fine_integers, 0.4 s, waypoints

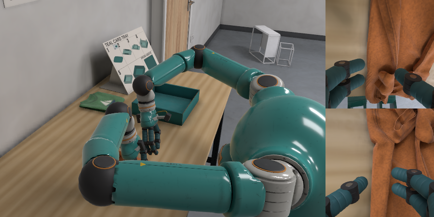R 424 -117 885, -26 16 -95, 3 99 16, 31, tips 0 -25 146, 12 23 147, -12 23 147. L 422 26 888, -24 -16 -96, 2 -99 16, 39, tips 0 28 146, 12 -27 147, -12 -28 147. Base. Camera 157 742 1548, 24 -84 -48, -96 -29 3
42417,-11659,88461,-141,-28676,-2358,3088,0,-2462,14576,1151,2335,14666,-1152,2335,14653,42242,2594,88842,29605,49,-3643,3882,0,2842,14563,1151,-2740,14689,-1152,-2760,14682,0,0,0

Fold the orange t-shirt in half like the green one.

51206,-12110,87899,80,-28721,-1834,3512,0,-2732,14577,1152,2604,14669,-1151,2604,14655,51240,3234,88402,29931,-74,-3762,5074,0,3493,14565,1152,-3439,14690,-1152,-3432,14684,-5,-16,0
